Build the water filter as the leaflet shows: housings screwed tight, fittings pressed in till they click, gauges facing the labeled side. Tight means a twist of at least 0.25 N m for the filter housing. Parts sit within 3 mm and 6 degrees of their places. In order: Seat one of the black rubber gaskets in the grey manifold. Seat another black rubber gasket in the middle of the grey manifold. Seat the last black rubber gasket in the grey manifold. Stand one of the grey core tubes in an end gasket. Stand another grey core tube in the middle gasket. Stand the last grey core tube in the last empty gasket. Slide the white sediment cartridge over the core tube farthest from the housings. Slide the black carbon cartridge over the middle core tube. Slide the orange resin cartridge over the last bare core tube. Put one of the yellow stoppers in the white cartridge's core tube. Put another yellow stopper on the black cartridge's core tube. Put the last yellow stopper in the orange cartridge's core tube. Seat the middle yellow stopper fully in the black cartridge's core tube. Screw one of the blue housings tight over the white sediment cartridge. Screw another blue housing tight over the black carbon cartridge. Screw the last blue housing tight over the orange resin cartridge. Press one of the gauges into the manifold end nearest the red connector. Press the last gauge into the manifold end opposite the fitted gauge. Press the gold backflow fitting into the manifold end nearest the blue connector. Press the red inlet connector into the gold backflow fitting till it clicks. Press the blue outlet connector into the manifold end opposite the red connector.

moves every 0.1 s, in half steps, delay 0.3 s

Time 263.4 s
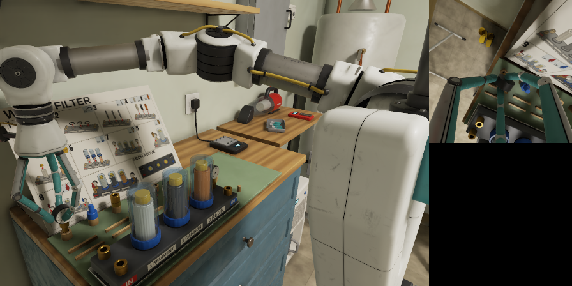C521 R424591370500600500562500579017t500487699i515508700m487507700e505512408

R599464429503498496500m509495497
R599468429503498496500
R594472434503498494500m508496497
R578482444m509496497
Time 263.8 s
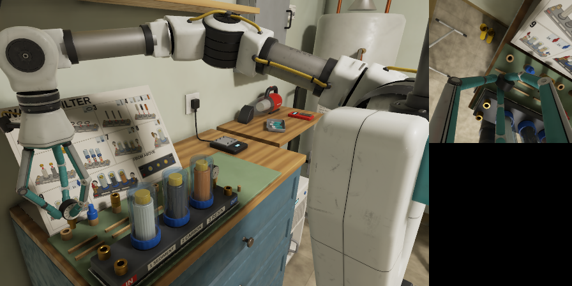C521 R434584363501600501561499579017t500487699i515508700m488507700e508505411

R559488456501498496500t500504499i493497498m506497498
R536496472
hold
R507498493
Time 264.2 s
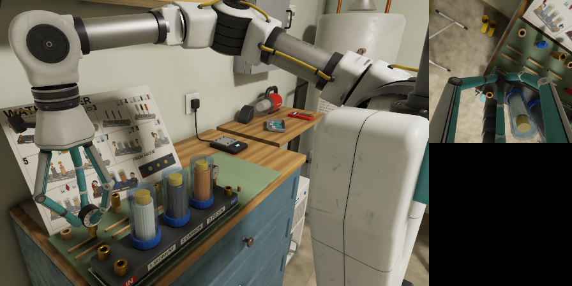C521 R449579352502600503560497580017t500487699i514508700m488507700e511499412

hold
hold
hold
R500500498t500505498i492496497m509496497
